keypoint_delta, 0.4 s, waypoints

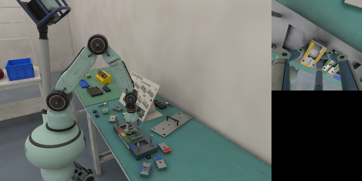R -42 708 999, -3 100 4, 47 5 -88, 34, tips 0 -38 147, 11 16 141, -10 16 142. Base. Camera 765, -1 39 92, 100 2 0

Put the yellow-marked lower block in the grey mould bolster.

R500504500506502488492500514t500530489i494482493m507481493 B500500500
